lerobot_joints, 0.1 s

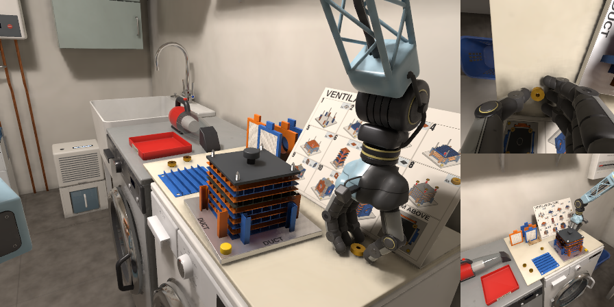R joints 53 47 25 98 -28 41 -87, 630 -401 36, 1 0 -100, 29 96 0, 30, tips 0 -26 176, 30 19 177, 0 28 179, -30 20 177. Torso joints 529. Base. Camera 92 -519 402, 71 60 -36, 65 -76 3
{"j1.pos": 53.3, "j2.pos": 46.8, "j3.pos": 25.3, "j4.pos": 97.9, "j5.pos": -27.7, "j6.pos": 41.4, "j7.pos": -87.3, "grip.pos": 20, "thumb_x.pos": 0.0, "thumb_y.pos": -25.6, "thumb_z.pos": 176.3, "index_x.pos": 30.3, "index_y.pos": 18.8, "index_z.pos": 177.1, "middle_x.pos": 0.0, "middle_y.pos": 27.8, "middle_z.pos": 178.9, "ring_x.pos": -30.3, "ring_y.pos": 19.9, "ring_z.pos": 177.1, "t1.pos": 529.2, "forward.pos": 0.0, "left.pos": 0.0, "turn_left.pos": 0.0}

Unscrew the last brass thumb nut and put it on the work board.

{"j1.pos": 53.3, "j2.pos": 46.8, "j3.pos": 25.3, "j4.pos": 97.9, "j5.pos": -27.8, "j6.pos": 41.4, "j7.pos": -87.3, "grip.pos": 32, "thumb_x.pos": 0.0, "thumb_y.pos": -35.6, "thumb_z.pos": 175.4, "index_x.pos": 30.3, "index_y.pos": 31.8, "index_z.pos": 178.1, "middle_x.pos": 0.0, "middle_y.pos": 36.3, "middle_z.pos": 178.0, "ring_x.pos": -30.3, "ring_y.pos": 31.9, "ring_z.pos": 178.1, "t1.pos": 529.2, "forward.pos": 0.1, "left.pos": -0.1, "turn_left.pos": 0.0}
